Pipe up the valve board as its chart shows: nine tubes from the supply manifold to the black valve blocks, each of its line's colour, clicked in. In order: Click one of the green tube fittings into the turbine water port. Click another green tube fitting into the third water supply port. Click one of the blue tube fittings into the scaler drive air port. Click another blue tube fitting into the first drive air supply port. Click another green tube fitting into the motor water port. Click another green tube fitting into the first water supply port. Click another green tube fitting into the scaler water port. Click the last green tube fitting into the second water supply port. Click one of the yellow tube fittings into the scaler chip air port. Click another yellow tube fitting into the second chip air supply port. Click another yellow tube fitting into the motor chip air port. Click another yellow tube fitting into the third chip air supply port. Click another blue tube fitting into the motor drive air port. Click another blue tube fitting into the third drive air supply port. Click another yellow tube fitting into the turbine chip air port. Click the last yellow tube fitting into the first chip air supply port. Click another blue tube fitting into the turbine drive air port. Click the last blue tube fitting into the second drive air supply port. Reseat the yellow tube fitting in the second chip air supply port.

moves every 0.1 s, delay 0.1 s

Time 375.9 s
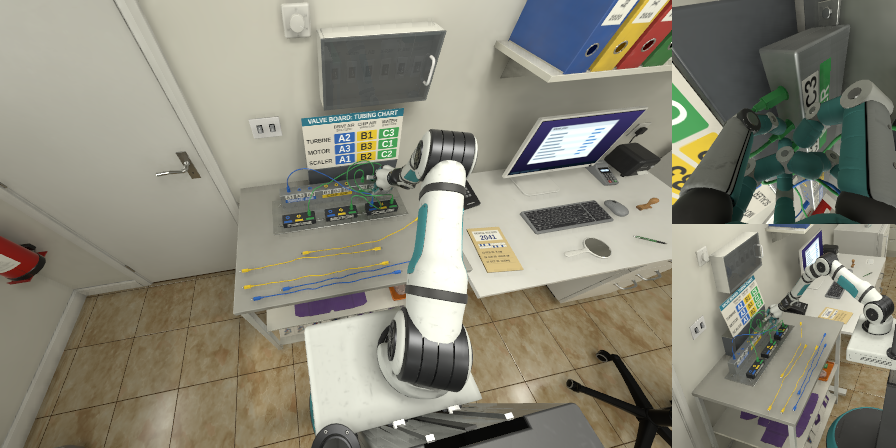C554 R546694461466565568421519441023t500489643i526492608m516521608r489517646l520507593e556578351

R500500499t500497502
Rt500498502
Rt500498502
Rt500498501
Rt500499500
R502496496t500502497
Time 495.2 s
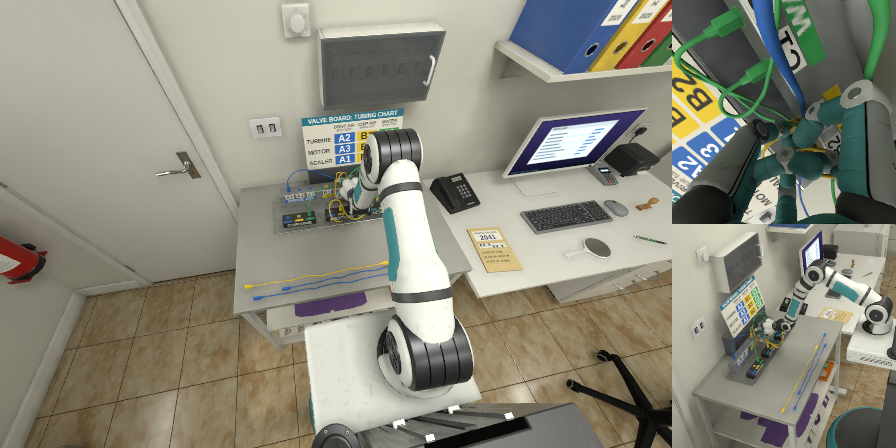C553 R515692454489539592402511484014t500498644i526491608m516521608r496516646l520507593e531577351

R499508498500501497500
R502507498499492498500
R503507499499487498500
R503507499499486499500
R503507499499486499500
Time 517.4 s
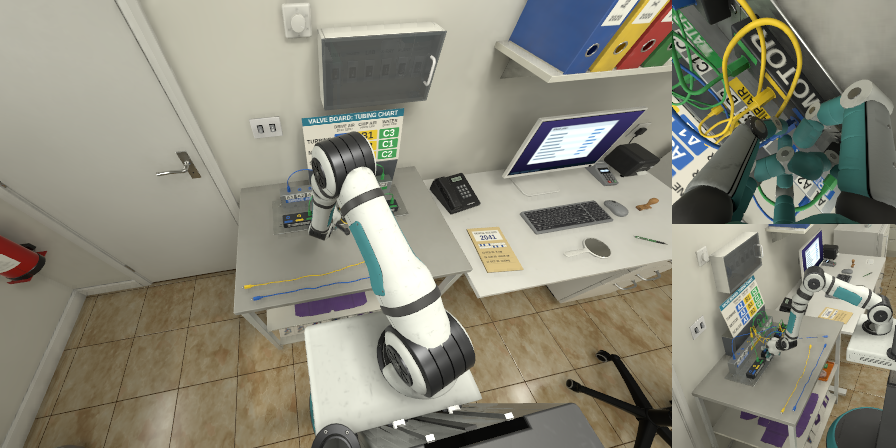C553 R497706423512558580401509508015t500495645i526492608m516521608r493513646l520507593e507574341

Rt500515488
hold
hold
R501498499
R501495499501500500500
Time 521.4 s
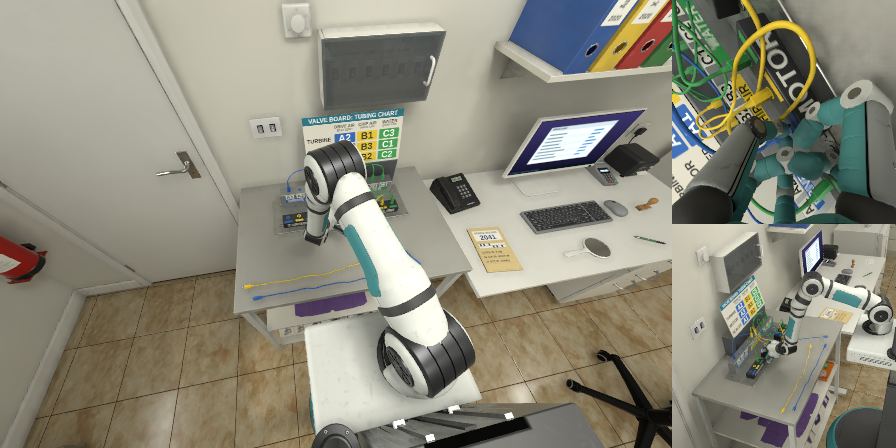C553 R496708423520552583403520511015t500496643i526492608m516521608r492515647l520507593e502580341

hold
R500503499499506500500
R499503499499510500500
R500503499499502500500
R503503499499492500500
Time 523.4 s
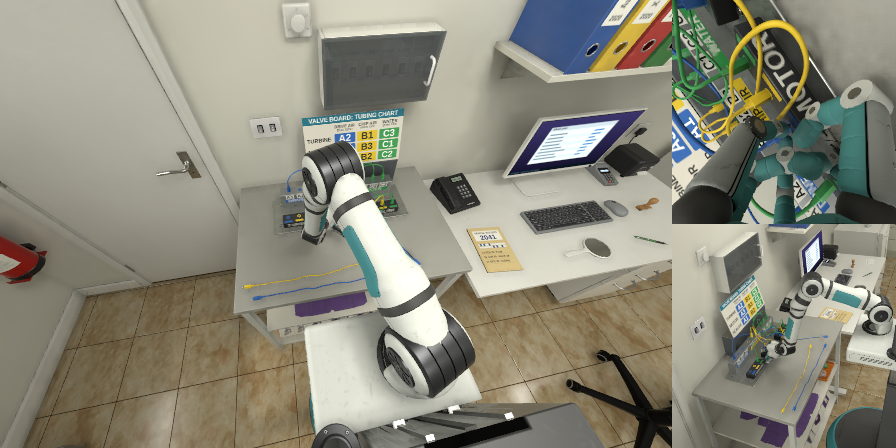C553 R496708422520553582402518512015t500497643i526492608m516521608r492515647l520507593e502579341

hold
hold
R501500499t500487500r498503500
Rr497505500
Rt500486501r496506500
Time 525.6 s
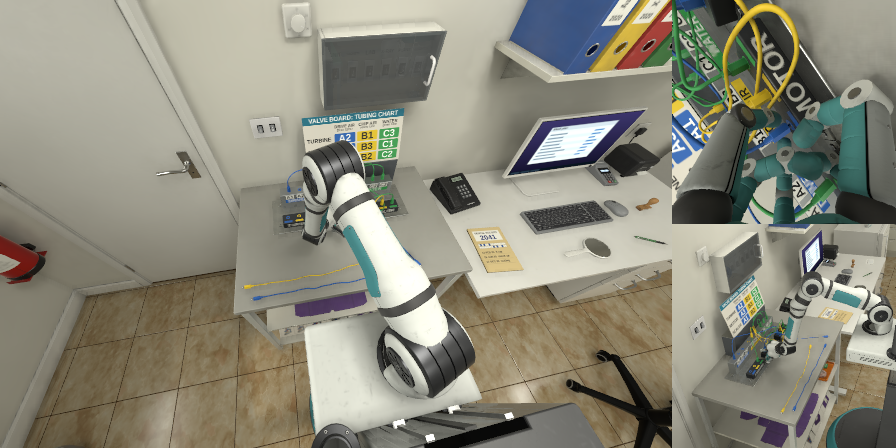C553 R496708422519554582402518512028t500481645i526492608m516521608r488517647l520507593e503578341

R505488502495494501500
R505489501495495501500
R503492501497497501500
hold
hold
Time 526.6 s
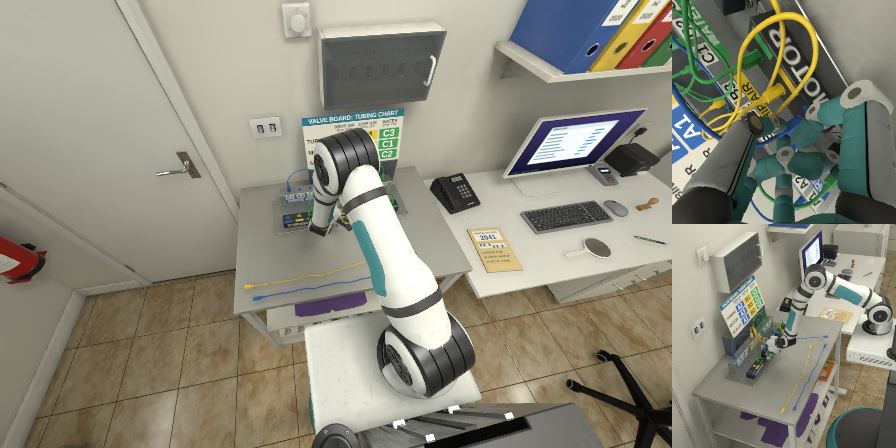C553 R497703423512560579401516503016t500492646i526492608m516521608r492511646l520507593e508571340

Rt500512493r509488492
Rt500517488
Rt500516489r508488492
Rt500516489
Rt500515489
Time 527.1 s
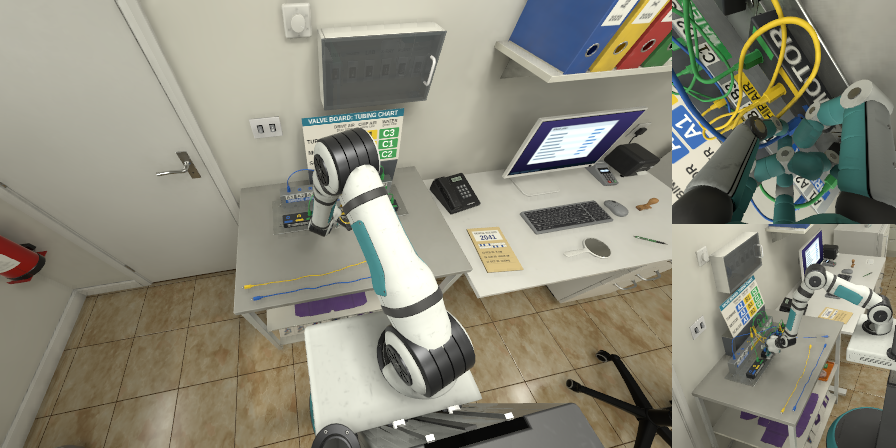C553 R497703423512560579401516503014t500495645i526492608m516521608r493512647l520507593e508571340

hold
hold
R500503499
R499504499
R499506499500504500500
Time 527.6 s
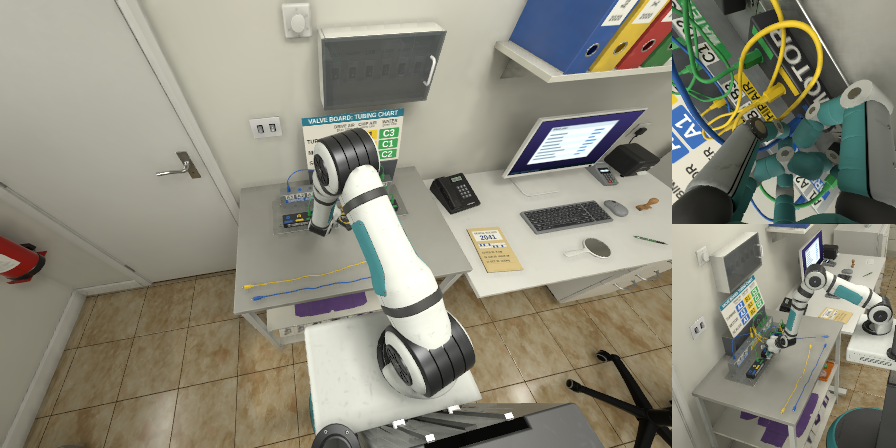C553 R497703424512559579401516503014t500498643i526492608m516521608r492513648l520507593e508572340

R499507499500506500500
R500507499499501500500t500496503
R502507499499494500500t500496502
R503508499499491500500t500497501
R503507500499492500500t500503498
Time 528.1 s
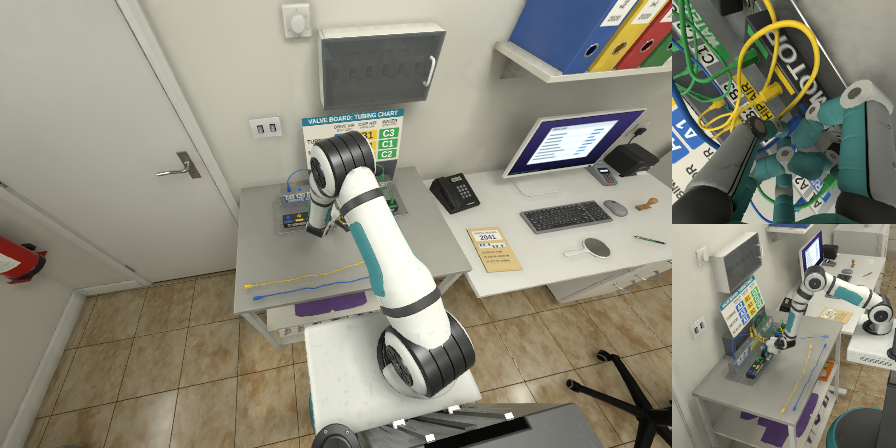C553 R496704424512559580401517502015t500493645i526492608m516521608r491510647l520507593e508573341

R502506499499495500500t500510493
Rt500515489
Rt500518487
hold
hold
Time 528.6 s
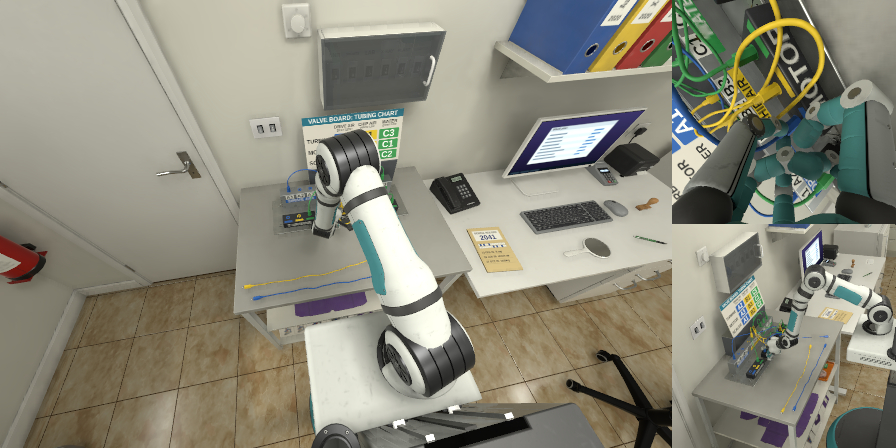C553 R496705424507559581402517496014t500495643i526492608m516521608r492511647l520507593e509573342

Rt500486501r494507500
Rt500487500
Rt500486501
R502500500t500485502r495508500
Rt500495503r500502500
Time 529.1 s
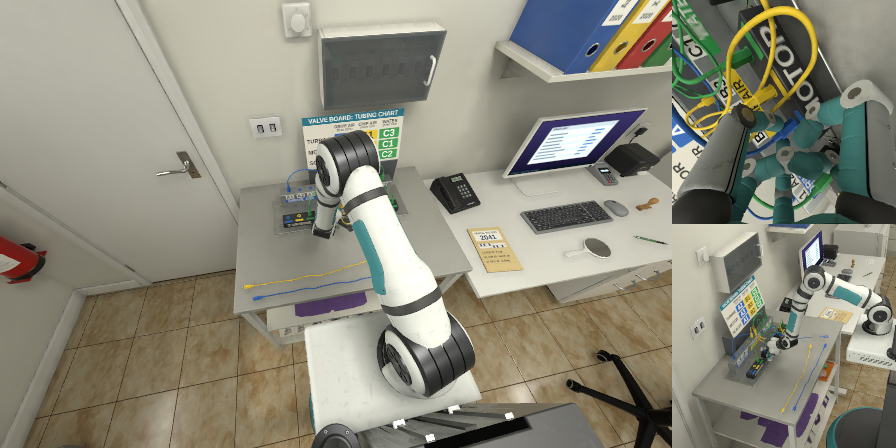C553 R496706423507559580402517496026t500484642i526492608m516521608r487517647l520507593e509574341

Rt500500503r502499500
Rt500505502r503497500
hold
hold
Rt500501500
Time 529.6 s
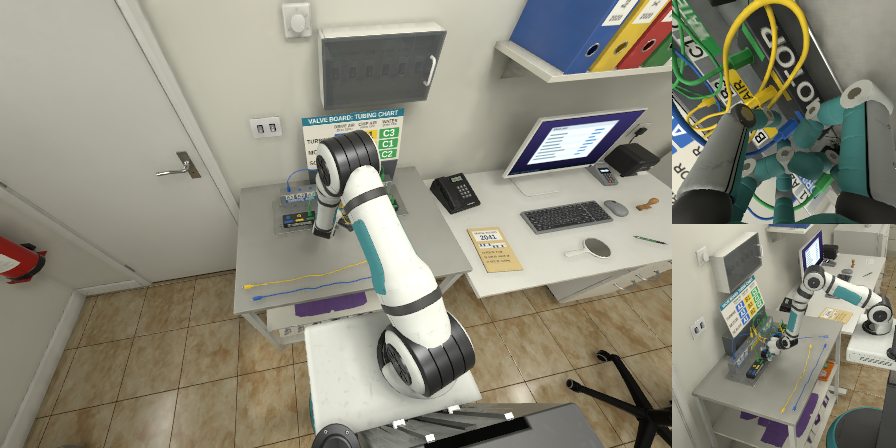C553 R497706423507559580402517496028t500482646i526492608m516521608r488517647l520507593e509573341

R501497495499499500500
R501493488498497500500
R502488481496494499500
R505485474493490498500
R510485470491487498500
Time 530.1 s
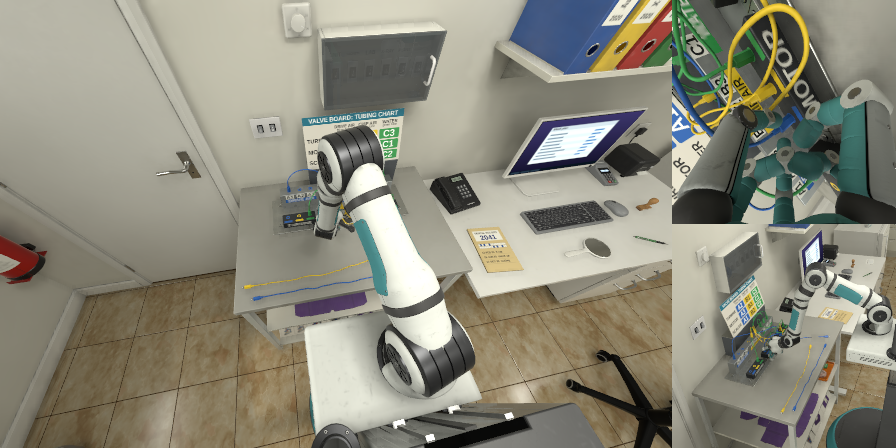C553 R497703417502563577402518488027t500483646i526492608m516521608r488517647l520507593e512565337

R516488470489485498500
R520490472489485497500
R523492474489486496500
R525494477489486495500
R518497486493491496500
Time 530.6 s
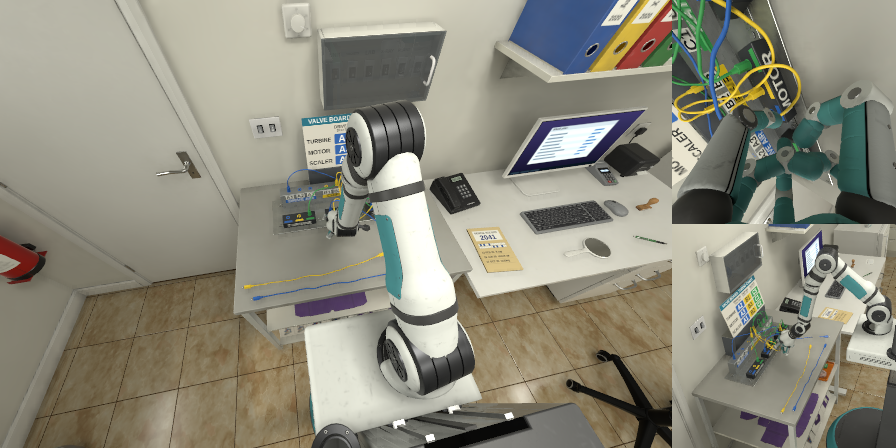C553 R506698402488577562411519459027t500483646i526492608m516521608r488517647l520507593e526552331

hold
hold
R502499498500499500500
R508498493497496498500
R515497489493492496500
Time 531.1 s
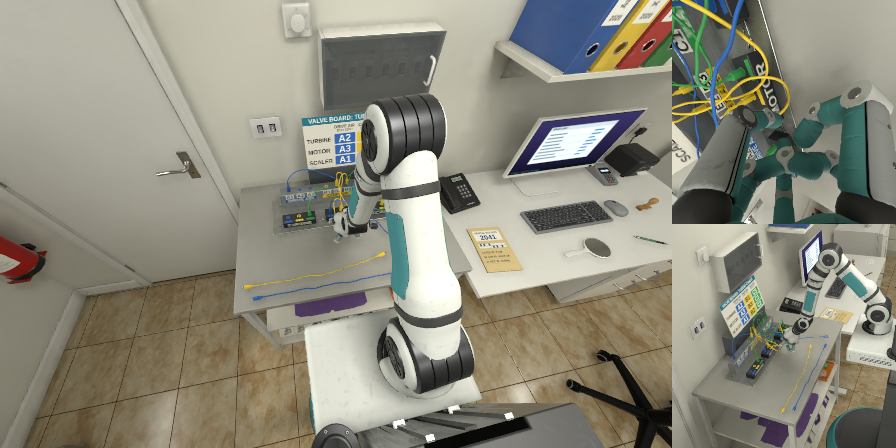C553 R510698399486581557414520452027t500483646i526492608m516521608r488517647l520507593e528551330

R520497487492488494500
R523498486492487492500
R523498486492487490500
R522499487492487490500
R518499490493488491500
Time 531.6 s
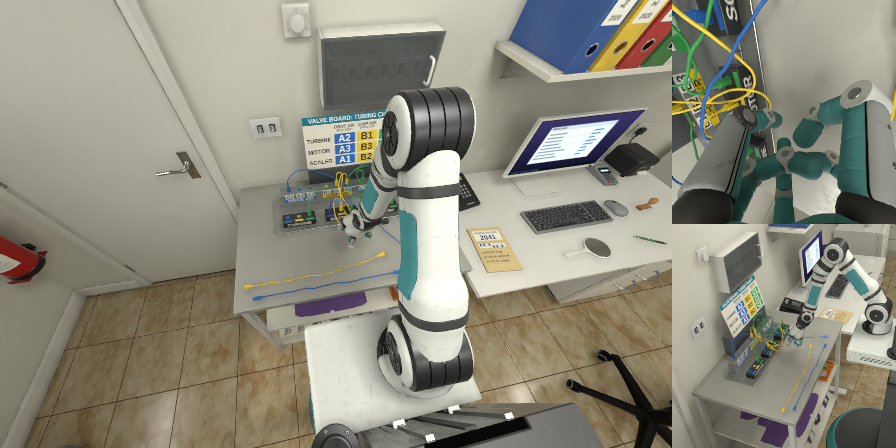C553 R520697391488590542431523431027t500483646i526492608m516521608r488517647l520507593e535546326

R515499492495490492500
R513499493496492492500
R510499494497494494500
R506499496498496496500
R505500497499497497500
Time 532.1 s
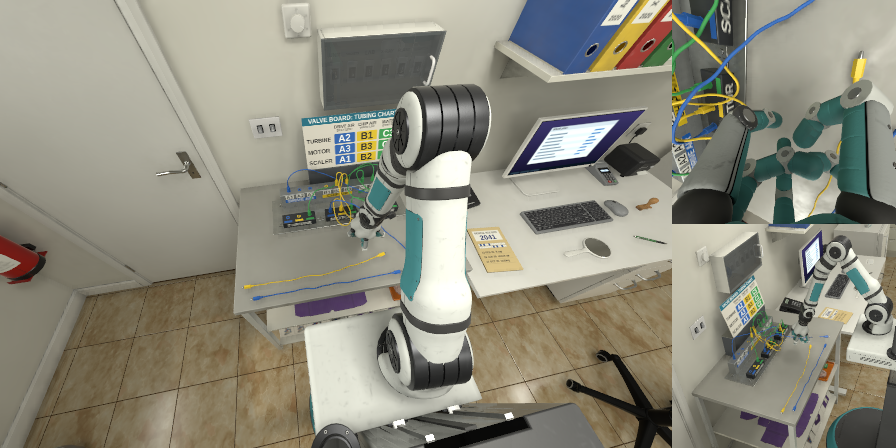C553 R528697387495594533446525419027t500483646i526492608m516521608r488517647l520507593e537545325

R505499498499497497500
R505499497498497497500
R505499497498496497500
R505499497498496497500
R507499496498495496500
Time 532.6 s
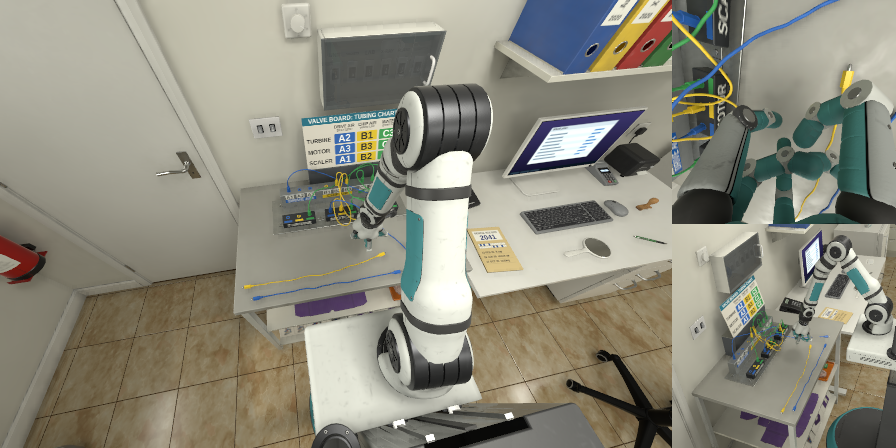C553 R530697386499595530454526415027t500483646i526492608m516521608r488517647l520507593e537545325

R512499493496491492500
R516500491495488489500
R516500491495488488500
R516500491495488487500
R516500491495487487500
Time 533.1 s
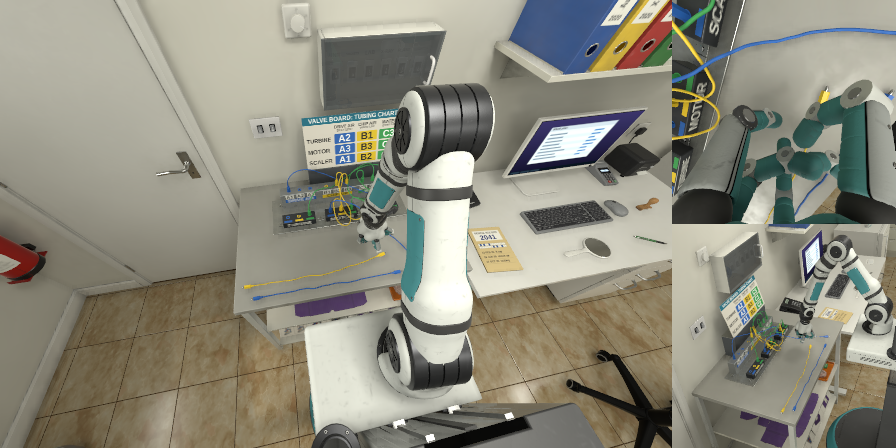C553 R536698383509597524472525407027t500483646i526492608m516521608r488517647l520507593e537545325

R515500491495487487500
R515500491495488487500
R515500491496488487500
R515500491496488487500
R515501491495488487500
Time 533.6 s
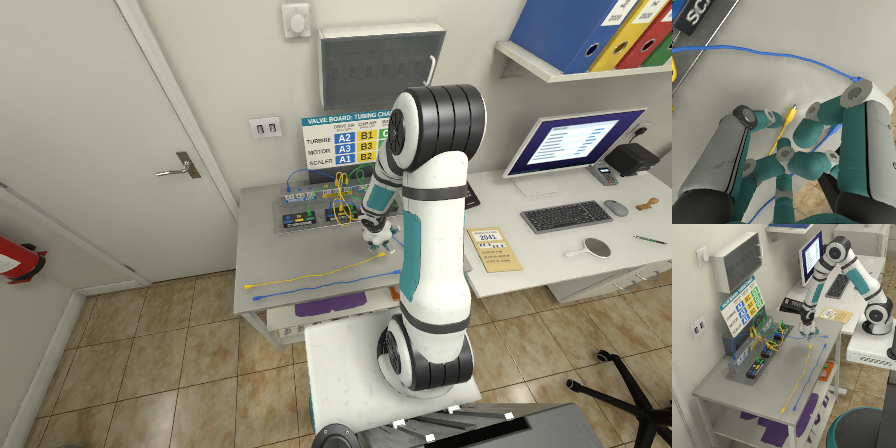C553 R545698378527594520502520402027t500483646i526492608m516521608r488517647l520507593e535546325

R516502490495488487500
R516502490495488487500
R516502490495488487500
R517502490495488487500
R518503490495488487500
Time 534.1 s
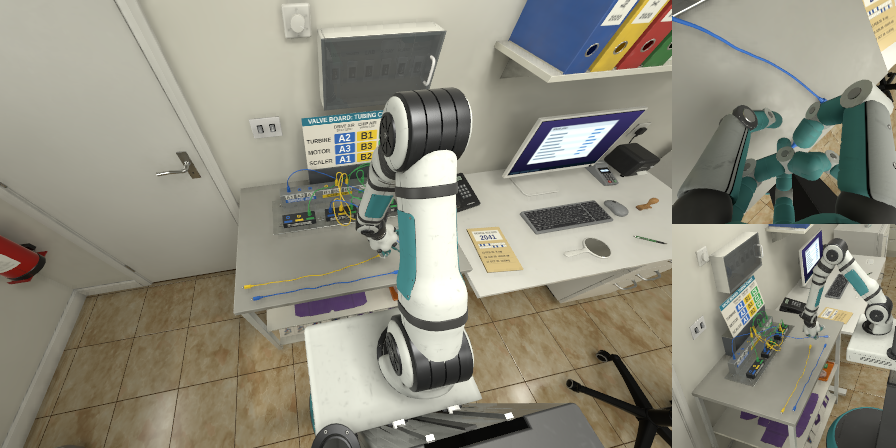C553 R555699373547586520531506405027t500483646i526492608m516521608r488517647l520507593e532549329

R520505490495488487500
R521506489494488487500
R522508490494489487500
R524511491494490488500
R523513494495492490500
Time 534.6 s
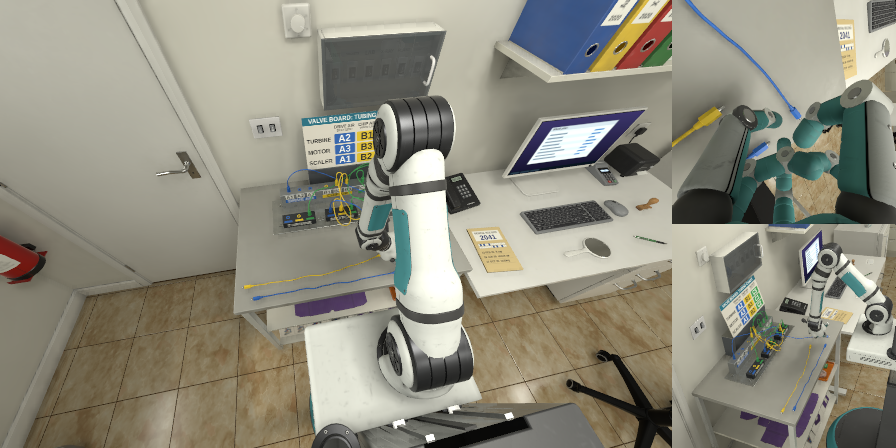C553 R567702368562575524550486415027t500483646i526492608m516521608r488517647l520507593e532557337

R518513497497497494500
R511510499
R505505500
hold
hold
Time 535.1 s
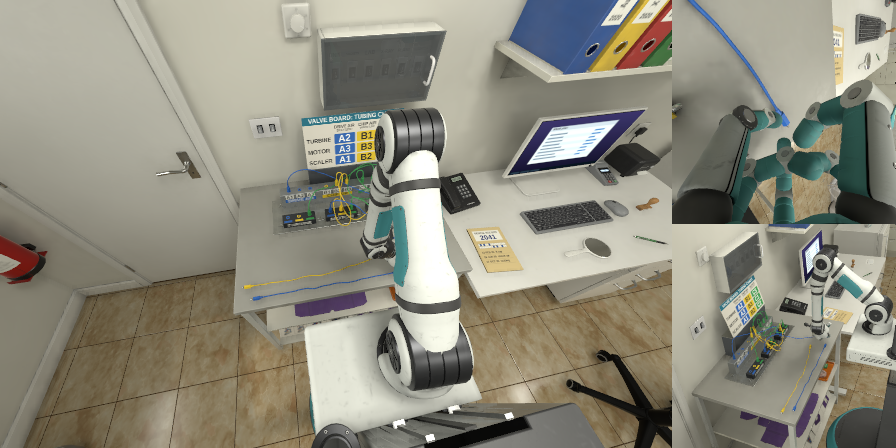C553 R574708368567571524553478418027t500483646i526492608m516521608r488517647l520507593e534562342

hold
hold
R500494504501502500500
R500490510502506500500
R500492512501511499500
R500495511500516499500
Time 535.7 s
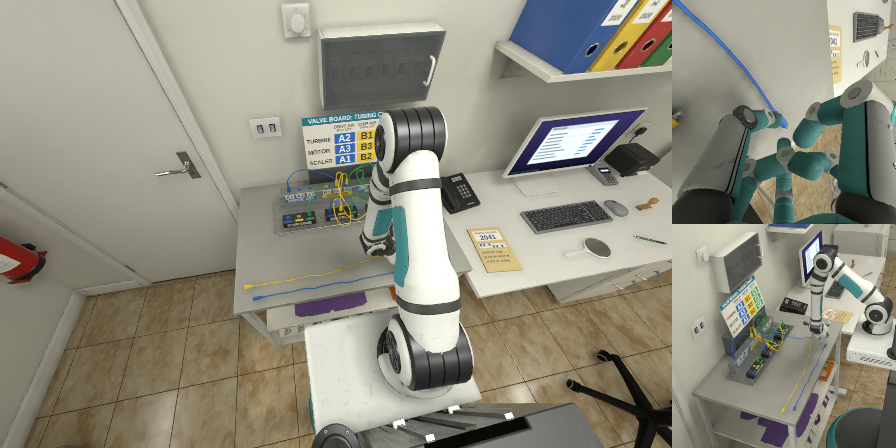C553 R574705371568570521547480414027t500483646i526492608m516521608r488517647l520507593e533561341

R500496509500518500500
R500497507501518501500
R501497506501518501500
R501497506501519501500
R501497507501519501500
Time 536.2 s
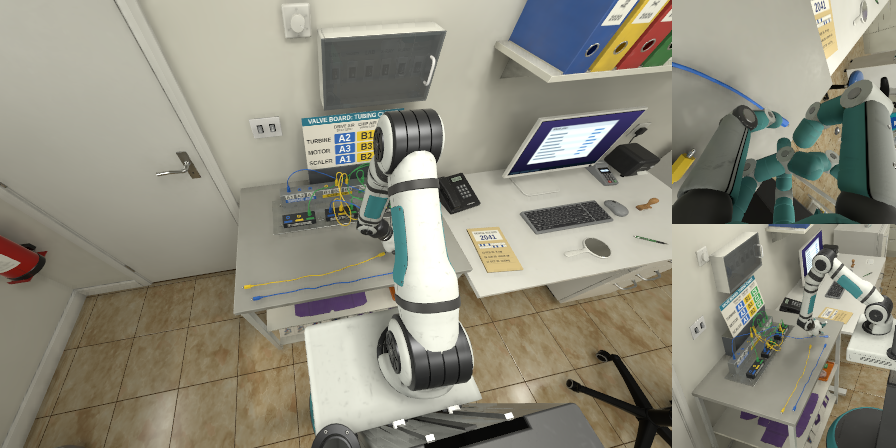C553 R573703375571570497516481403027t500483646i526492608m516521608r488517647l520507593e534564343

R501497507501518502500
R502498506501518502500
R502498505501518501500
R502498506500518501500
R502499506500518501500
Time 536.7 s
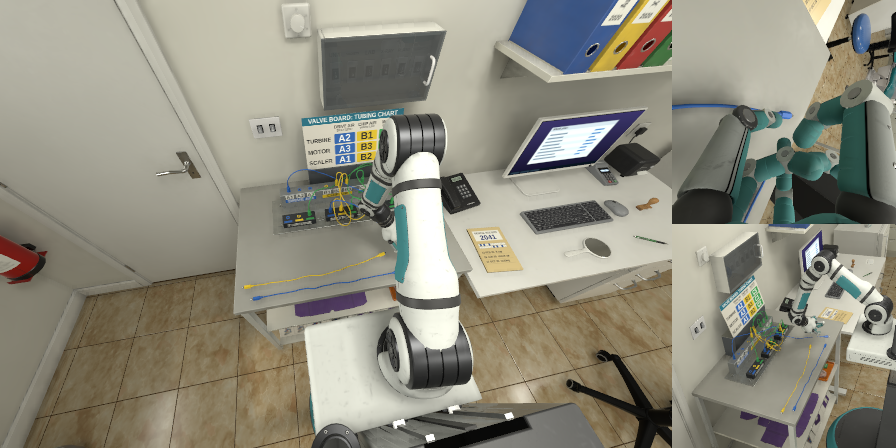C553 R573702378564572475481482403027t500483646i526492608m516521608r488517647l520507593e538568346

R503501505500518500500
R504503503499519500500
R505504502498519500500
R506506500498517500500
R506509497498512500500
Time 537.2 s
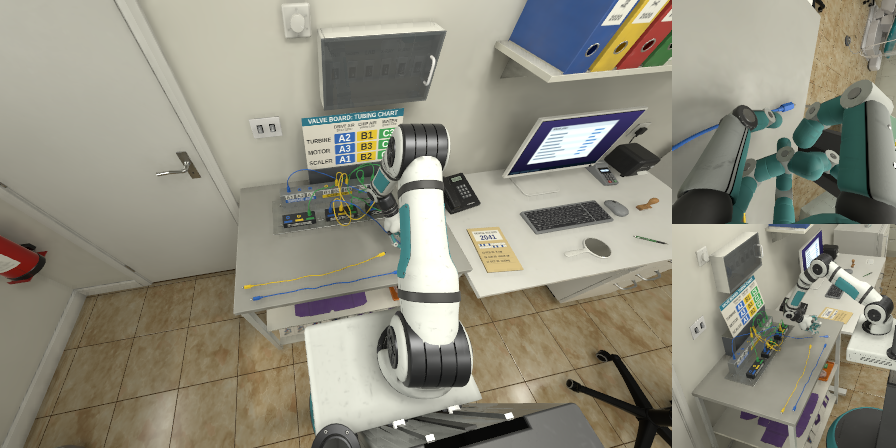C554 R574704379552572454452481415027t500483646i526492608m516521608r488517647l520507593e543574350

R506510495498507501500
R504506496498503500500
hold
hold
R500499499
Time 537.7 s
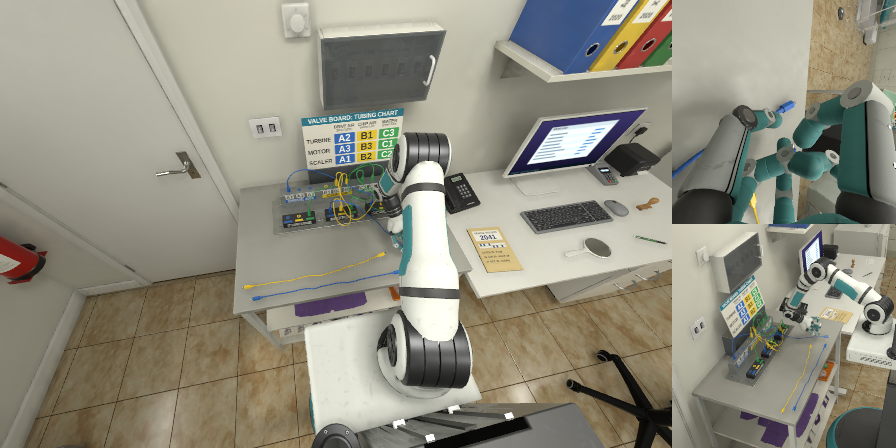C554 R576708378546570446441478422027t500483646i526492608m516521608r488517647l520507593e546580353

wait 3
R500499499
hold
hold
R506507492
R511514485
R513515483
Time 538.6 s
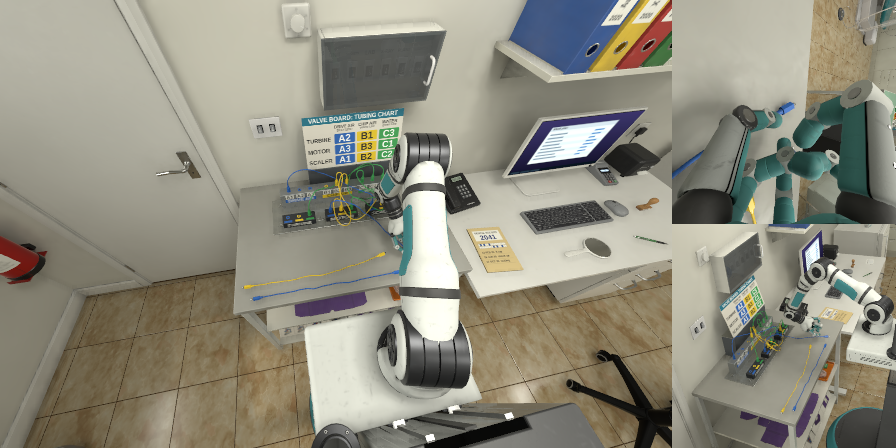C554 R578711375546570446441478422027t500483646i526492608m516521608r488517647l520507593e547581353

R513514484
R511511487
R508508490
R505505493
R503504495
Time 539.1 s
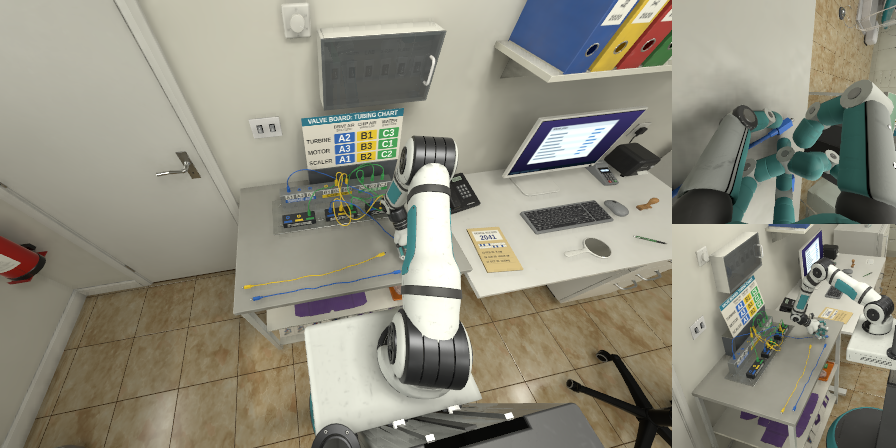C554 R583716369546570445441478422027t500483646i526492608m516521608r488517647l520507593e550583354

hold
hold
hold
Rt500513498r506491498
Rr508489496
Rr508489495
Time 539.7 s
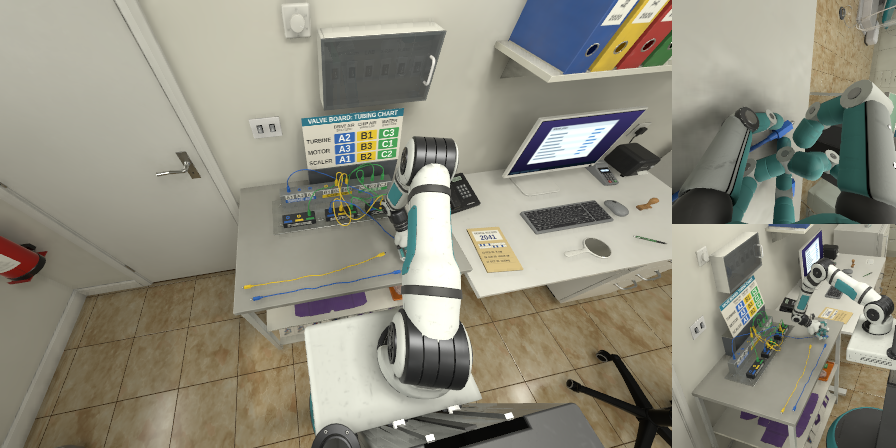C554 R584717368546570446441478422021t500489645i526492608m516521608r490514646l520507593e551583354

Rt500510497r509487492
Rt500516491r509486490
Rt500522485
hold
Rt500518487
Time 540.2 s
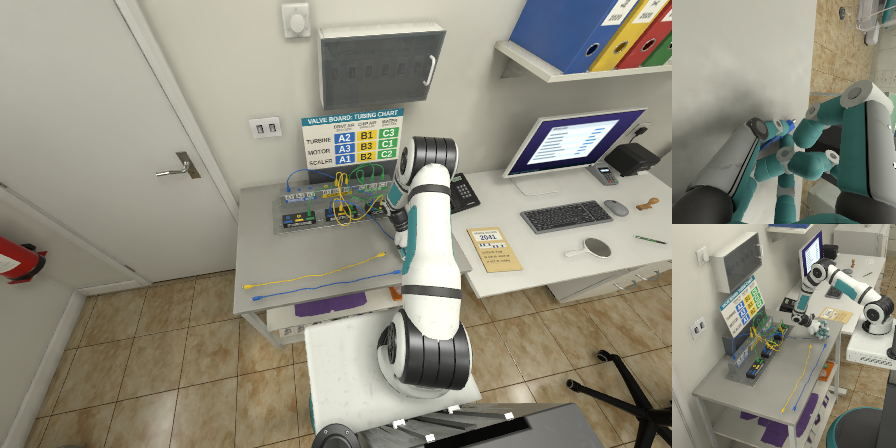C554 R584717369546570446441478422014t500496645i526492608m516521608r495514646l520507593e551583354

Rt500515488
hold
hold
R500490499502500501500
R498481500504501501500
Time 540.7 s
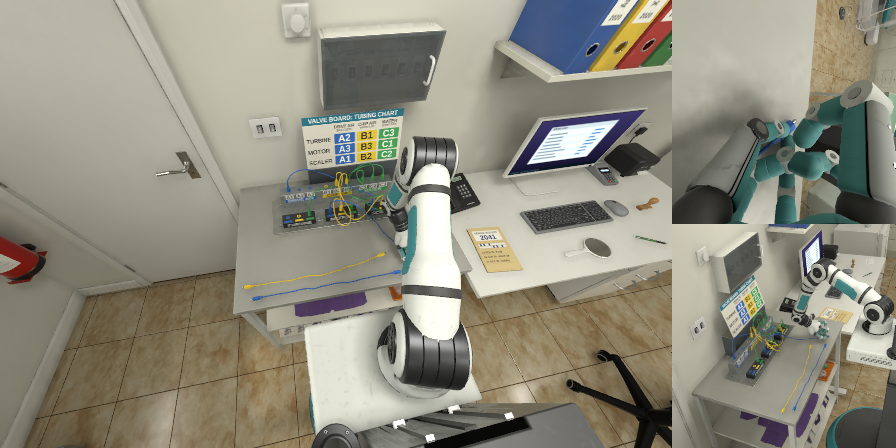C554 R584717368546571446441478422014t500497644i526492608m516521608r495515646l520507593e551583354

R495472502507503500500
R490467505510505501500
R483464510514505502500
R477465513516504502500
R472468515517504501500
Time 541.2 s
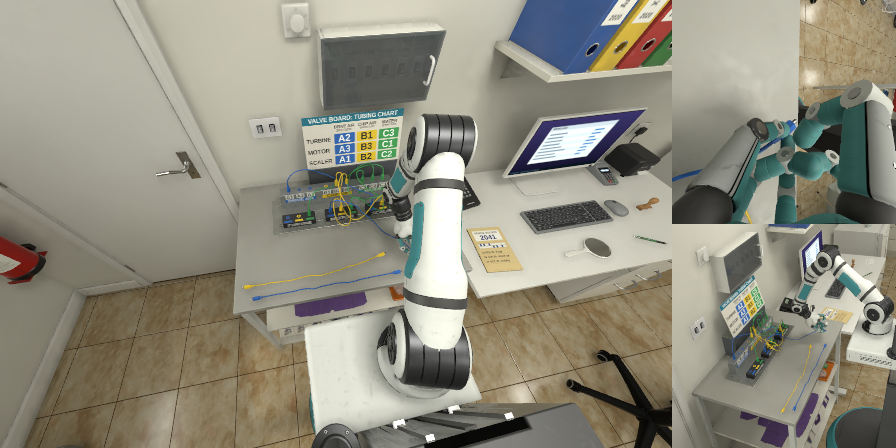C553 R577701372541581458437492423014t500497644i526492608m516521608r495515646l520507593e549566345

R470472517517505502500
R468475519517505502500
R467478520517504502500
R465482520517504502500
R464484521517505503500
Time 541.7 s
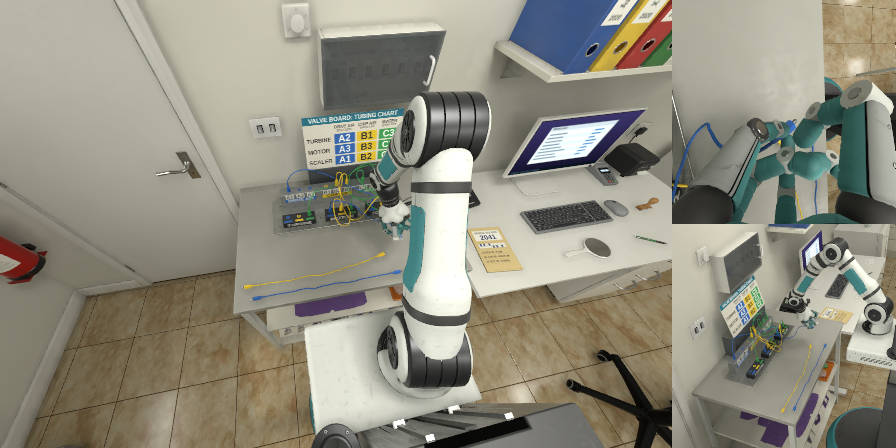C553 R557686385535593486430516431014t500497644i526492608m516521608r495515646l520507593e540549330

R463485522517506503500
R463486522517506503500
R462487522517506503500
R461488523517506504500
R461490524516506504500
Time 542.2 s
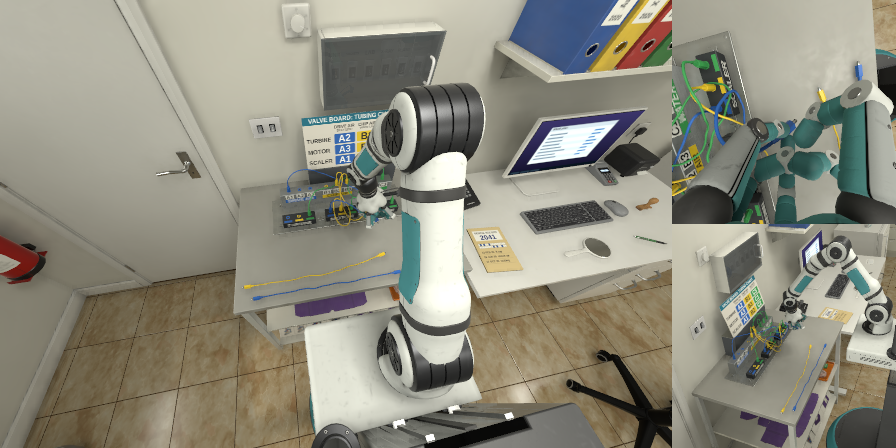C553 R536679398529595513421532447014t500497644i526492608m516521608r495515646l520507593e532544323

R460491524516506504500
R459491524516506505500
R459492525516507506500
R459493525516507506500
R459494526516506506500
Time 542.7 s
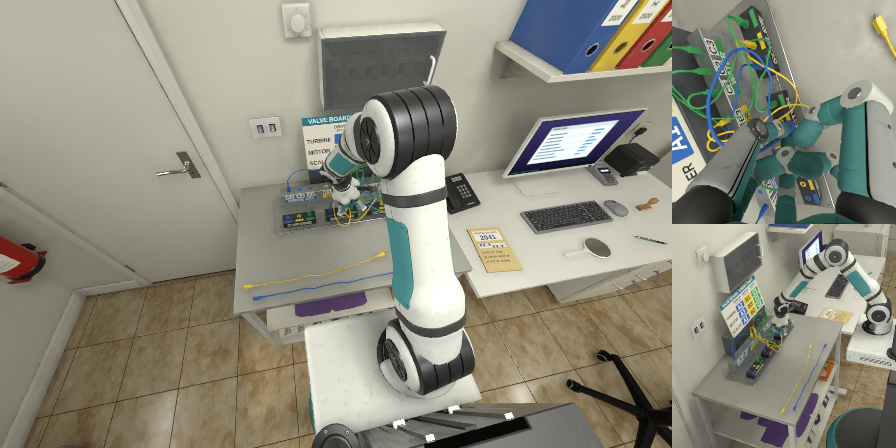C553 R512675413524589537412537469014t500497644i526492608m516521608r495515646l520507593e524546323

R459496526515505507500
R460497526515505507500
R460498527514505508500
R460500528514505508500
R461504528514504508500
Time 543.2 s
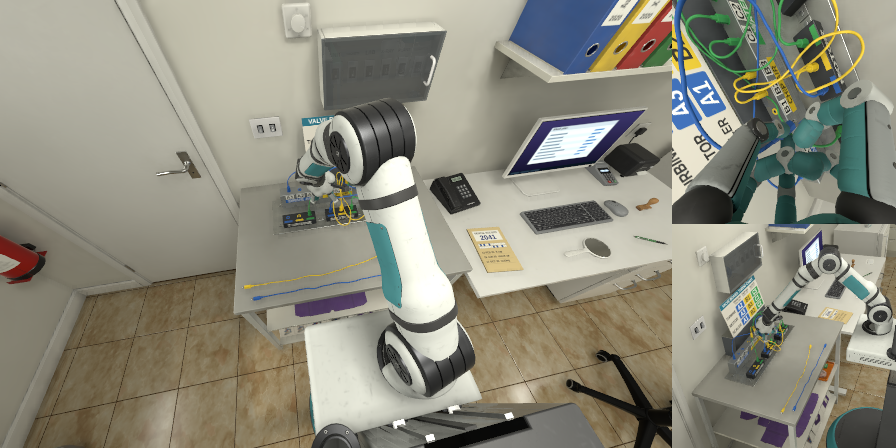C553 R491674427518581556406531486014t500497644i526492608m516521608r495515646l520507593e516552326

R462508528513504509500
R467512527511503508500
R474516524510502507500
R482519520508502506500
R489520516506502504500
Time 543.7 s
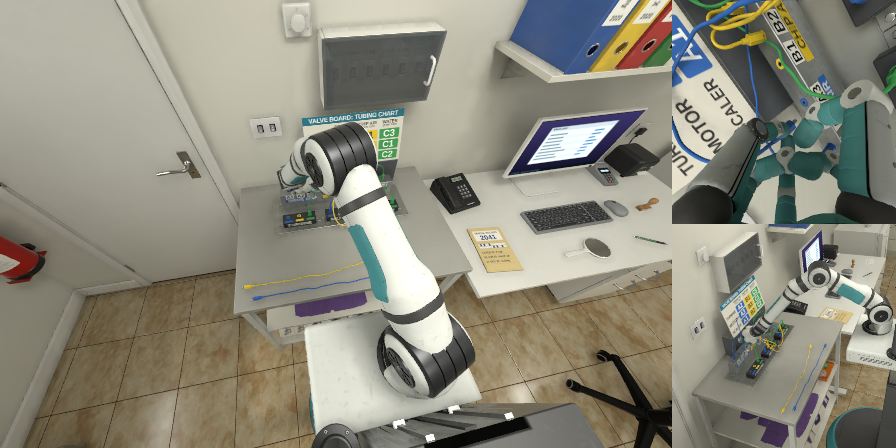C553 R471682442511569571402518498014t500497644i526492608m516521608r495515646l520507593e504568335

R495518512
R499514507501501501500
R502507503
R502502500
hold
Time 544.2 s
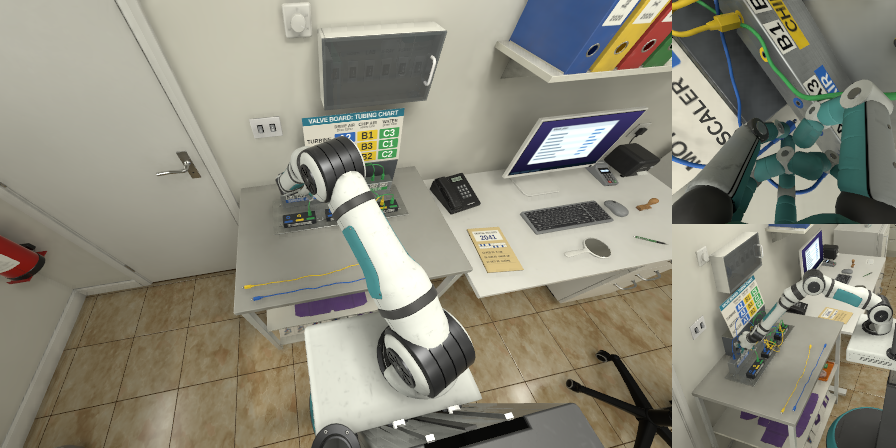C554 R469688446511568573401516500014t500497644i526492608m516521608r495515646l520507593e502575338

hold
R502499499501500501500
R503499499
R508501498501500500500
R513503497502500500500
R512504497
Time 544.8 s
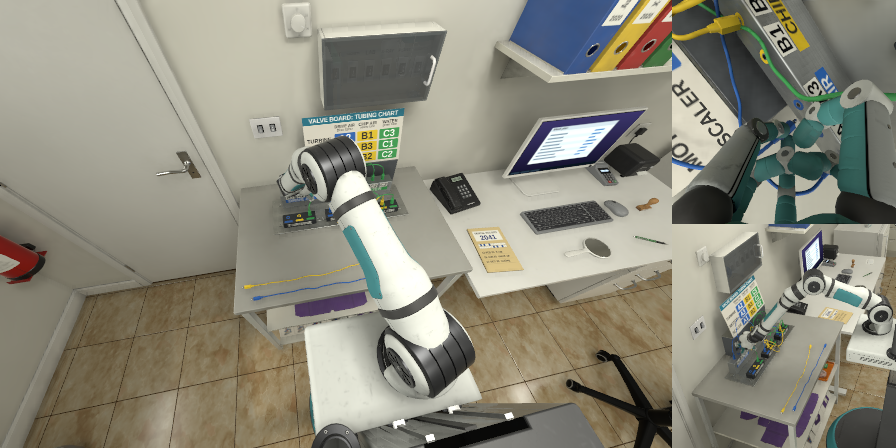C553 R470688446511567573401516500014t500497644i526492608m516521608r495515646l520507593e503575339

R507503498
R503503499
R502503499
R501504499
R501504499
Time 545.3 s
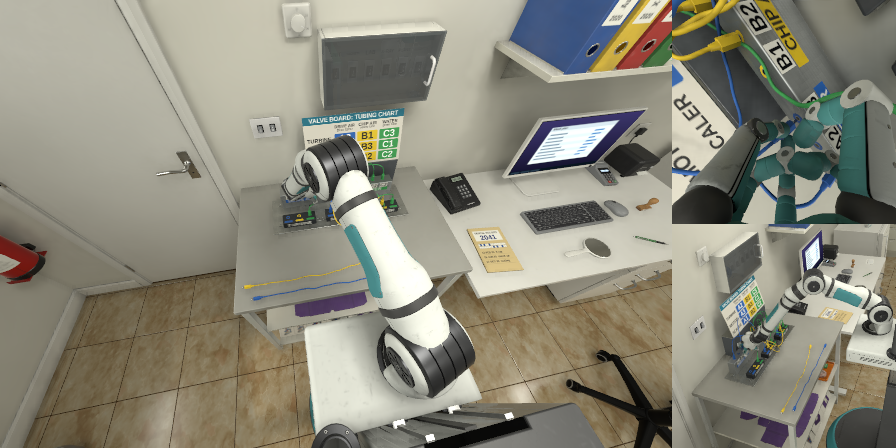C553 R473691446511566574401516500014t500497644i526492608m516521608r495515646l520507593e503575339

hold
hold
R501501500
hold
hold
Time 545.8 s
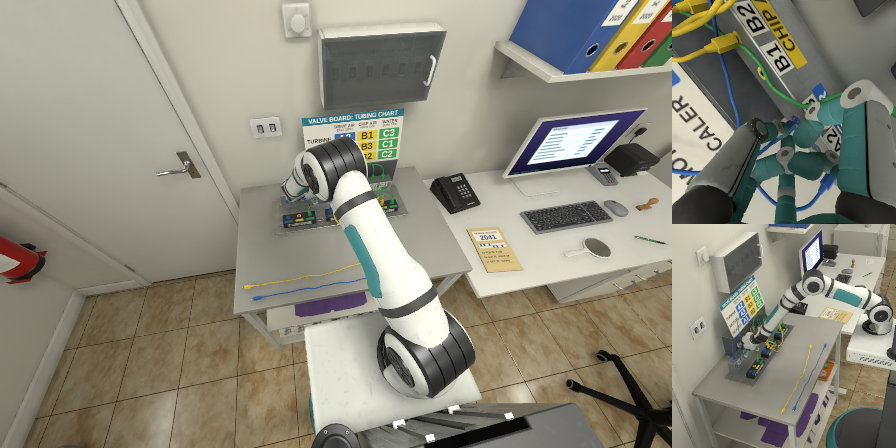C553 R473692446511566574401516500014t500497644i526492608m516521608r495515646l520507593e503576340

R500503499500504500500
R499505498500508499500
R498507498499510498500
R498507498499509497500
R500508498499500497500
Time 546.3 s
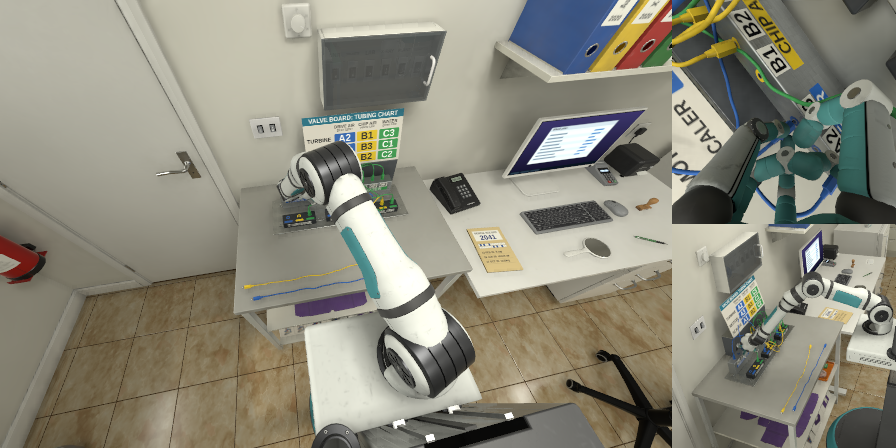C553 R473693446519566573402517510014t500497644i526491608m516521608r494515646l520507593e500579340

R502507498499491498500
R504507499499488499500t500498500
R504507499499487499500t500500498
R504507499499486499500t500503495
R504505499499488499500t500509493
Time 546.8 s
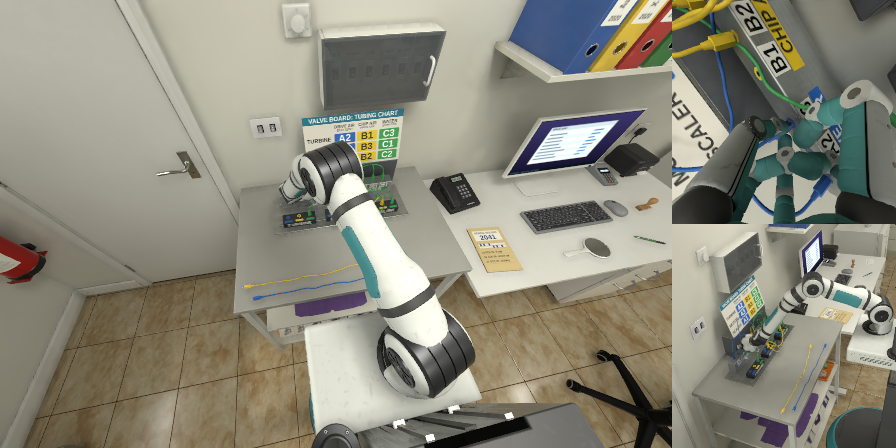C553 R472694446512565575402521497015t500493645i526492608m516521608r492510645l520507593e502578341

R503505499499498499500t500515489
R501505499500508499500t500521484
R499505499499512500500
R499505498499513500500
R500506498499508499500t500504500
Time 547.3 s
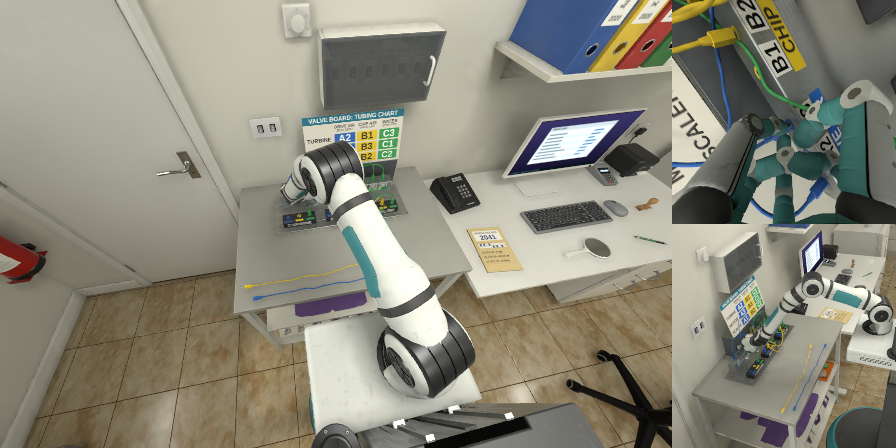C553 R472694446514565575403523498015t500494644i526492608m516521608r492511645l520507593e501579341

Rt500507499
Rt500511497
Rt500516492
R502504499499501500500t500520486
R501505499499506500500t500516489
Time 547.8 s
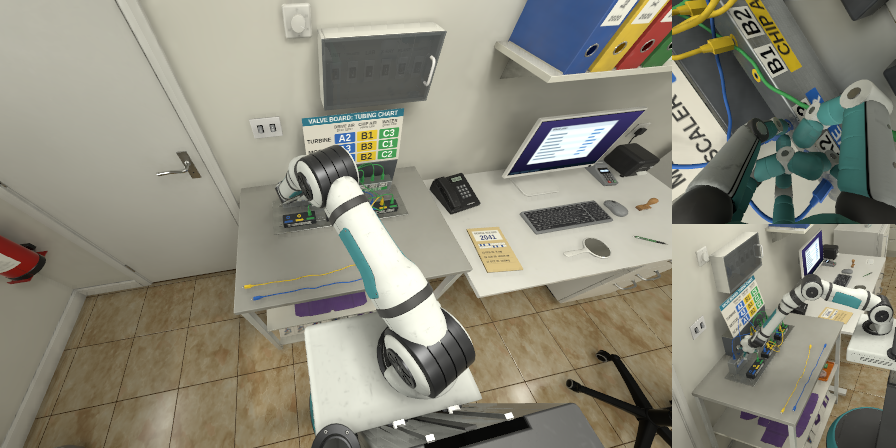C553 R472695446520565573403524505015t500495646i526491608m516521608r491512646l520507593e499581341

R500505499499509500500
R500505499499502500500
R502504499499492500500
R504503499500488501500
R504503499500487501500
